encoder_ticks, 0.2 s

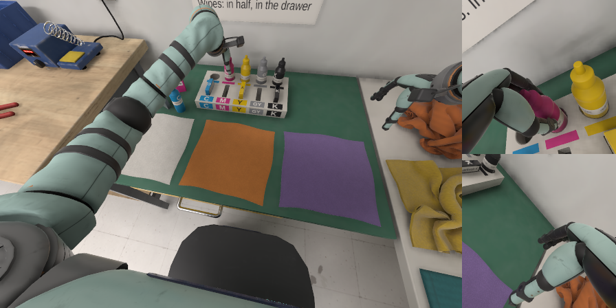R joints 123 96 -106 125 -126 65 -135, 520 -292 941, 0 0 -100, 100 0 0, 81, tips 13 -8 104, 18 86 105, 3 86 105. L joints 79 31 -33 65 62 -88 77, 740 128 879, 6 -22 -97, -98 -21 -1, 28, tips 13 -17 105, 17 -58 105, 3 -58 105. Torso joints 151. Base. Head 10 48. Camera 197 12 1241, 45 12 -89, 17 -98 -4
3443,3137,837,3473,609,2789,517,81,13,-8,104,18,86,105,3,86,105,2943,2400,1672,2786,2748,1048,2926,28,13,-17,105,17,-58,105,3,-58,105,151,0,0,2048,2161,2595

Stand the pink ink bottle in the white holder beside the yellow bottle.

3444,3137,837,3473,609,2789,517,80,13,-8,104,18,86,106,3,86,105,2942,2400,1672,2786,2748,1049,2926,32,13,-14,105,17,-60,105,3,-60,105,151,0,0,2048,2162,2595
